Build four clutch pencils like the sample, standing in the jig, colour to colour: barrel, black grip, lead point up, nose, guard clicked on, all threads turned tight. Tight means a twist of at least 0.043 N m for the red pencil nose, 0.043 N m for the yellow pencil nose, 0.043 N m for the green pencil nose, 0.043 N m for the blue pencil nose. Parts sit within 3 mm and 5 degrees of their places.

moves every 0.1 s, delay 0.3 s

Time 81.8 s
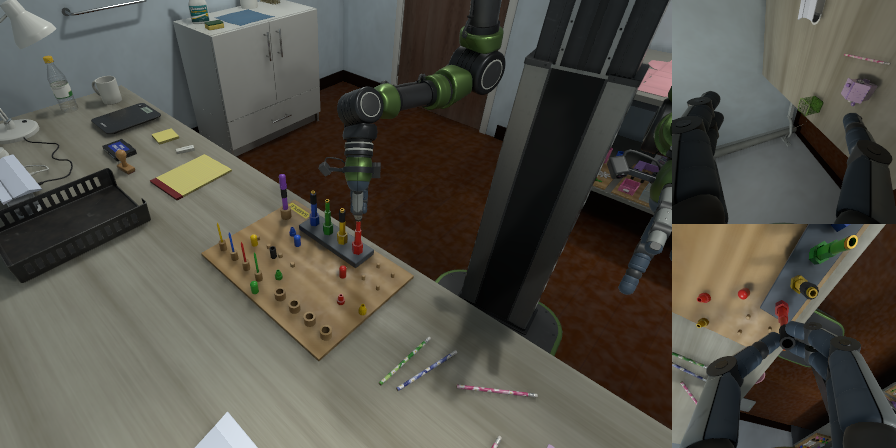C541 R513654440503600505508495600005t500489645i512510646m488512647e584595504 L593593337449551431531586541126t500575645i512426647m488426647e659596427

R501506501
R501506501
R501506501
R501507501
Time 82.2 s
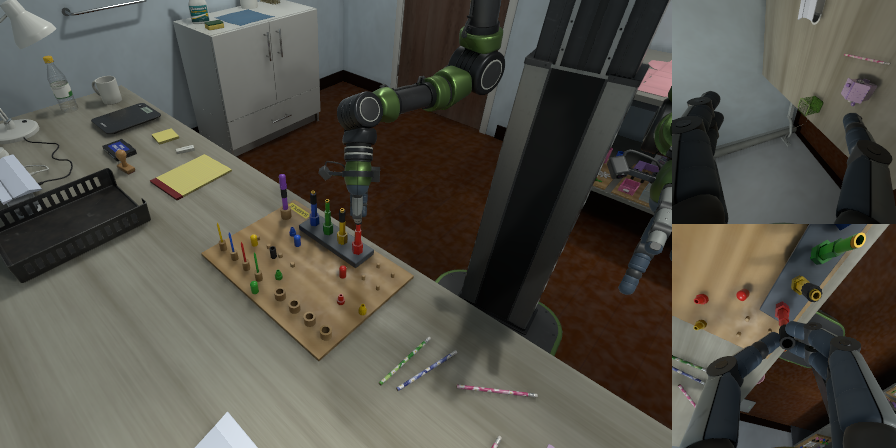C541 R513656440503600505508495600005t500488645i512510646m488511647e584595503 L593593337449551431531586541126t500575645i512426647m488426647e659596427

R501507500
R500506500
R500506500
R501506501
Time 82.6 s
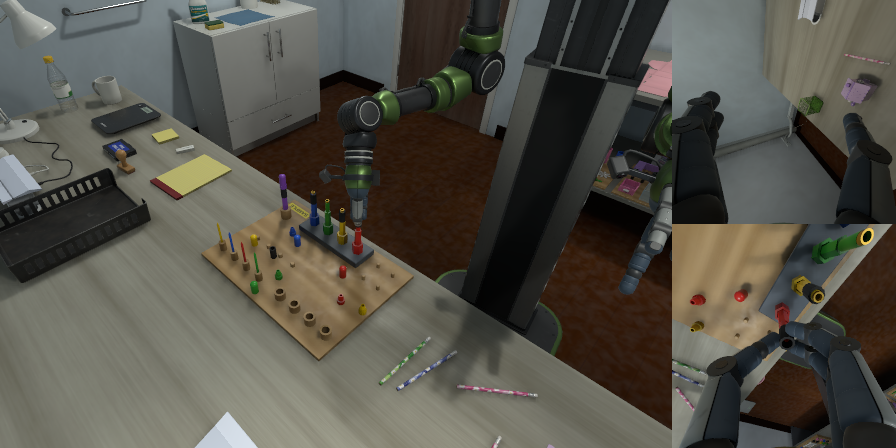C541 R513659440503600505508495600005t500488645i512510646m488511647e584595503 L593593337449551431531586541126t500575645i512426647m488426647e659596427

R501506501
R501504501
hold
hold
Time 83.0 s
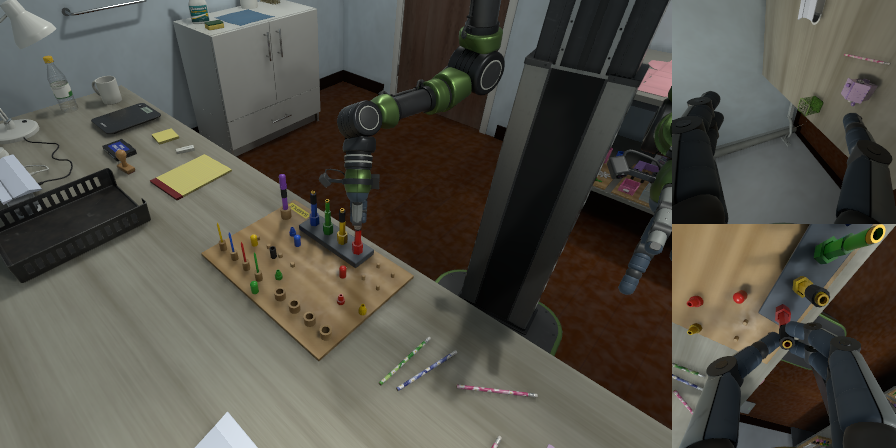C541 R513661440503600505508495600005t500488645i512510646m488511647e583595503 L593593337449551431531586541126t500575645i512426647m488426647e659596427

hold
Rt500503499i500498500m500496499
Rt500499500i500499500m500499500
Rt500498500i500502500m500502500
Rt500497500i500503500m500503500
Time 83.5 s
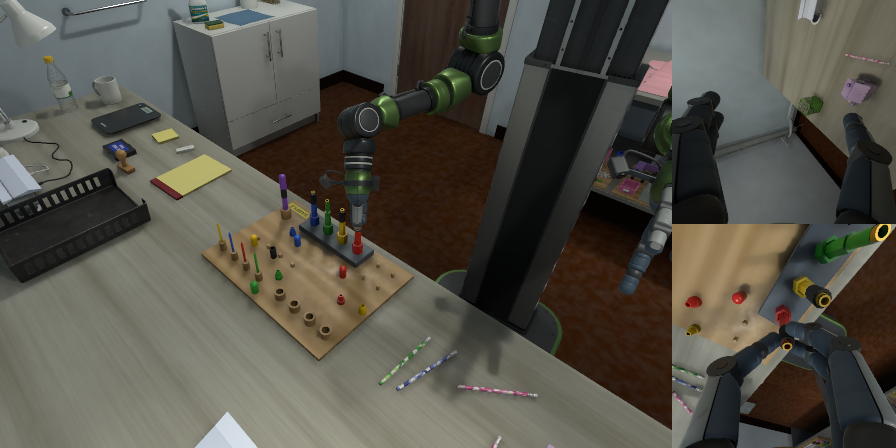C541 R513662440503600505508495600005t500488645i512510646m488511647e583595503 L593593337449551431531586541126t500575645i512426647m488426647e659596427

Rt500497500i500504500m500504500
Rt500494500i500508500m500507500
Rt500494500
Rt500496500
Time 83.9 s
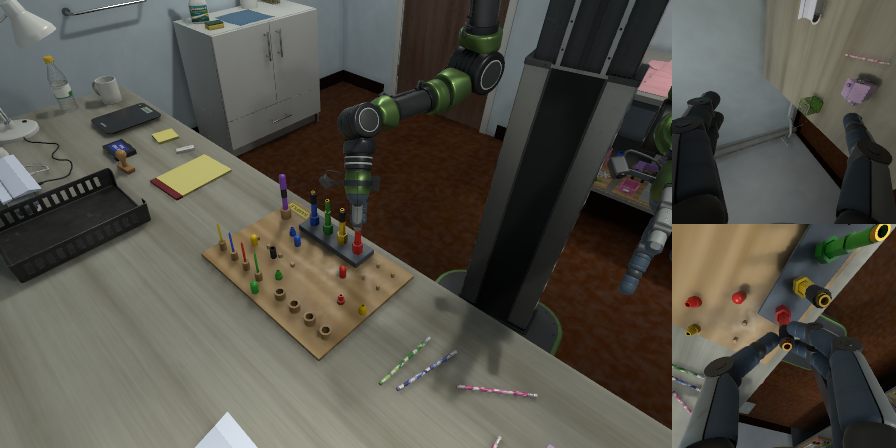C541 R513662440503600505508495600010t500486645i512512646m488514647e583595503 L593593337449551431531586541126t500575645i512426647m488426647e659596427

R501498501i500502500m500501500
R501489501
R500479501
R497474500500499500500
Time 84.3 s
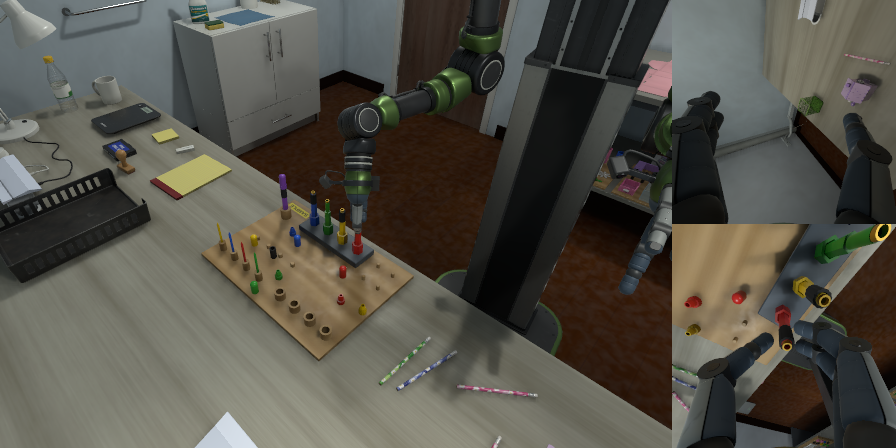C541 R513662440503600505508495600022t500480646i512519646m488520647e583595503 L593593337449551431531586541126t500575645i512426647m488426647e659596427

R493476501
R479486501499497500500
R464497501499496501500t500501500i500499500m500499500
R449508501498494501500
